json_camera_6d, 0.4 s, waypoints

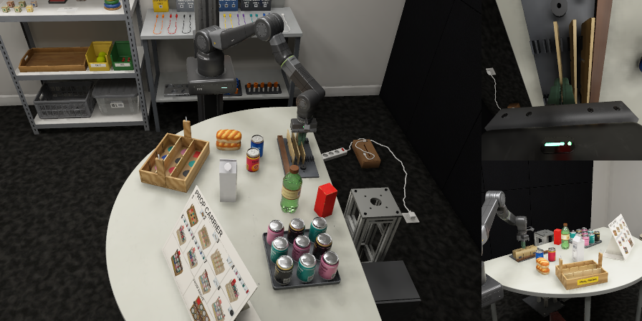R 277 -83 1825, -2 76 65, -100 3 -6, 3. Base. Camera 1184, 2 -76 -65
{"arm": {"position": [0.277, -0.083, 1.825], "rotation": [0.064, 0.649, -0.758, -0.998, 0.025, -0.062], "gripper": 0.003}, "base": [0.000, 0.000, 0.000]}

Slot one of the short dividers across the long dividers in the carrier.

{"arm": {"position": [0.266, -0.139, 1.768], "rotation": [0.093, 0.651, -0.753, -0.996, 0.047, -0.082], "gripper": 0.000}, "base": [0.000, 0.000, 0.000]}
